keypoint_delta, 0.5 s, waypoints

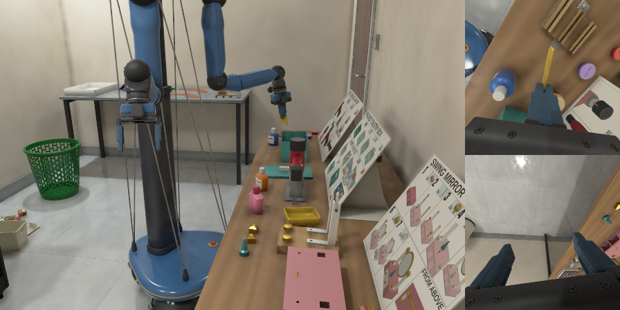R -270 324 1065, 5 90 -43, 99 2 14, 94. L 255 441 1961, 16 99 4, 94 -16 29, 2. Base. Camera 1336, 0 31 95, 100 1 0

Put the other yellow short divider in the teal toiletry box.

R500500500 L511471362496500503515498489 B500500500
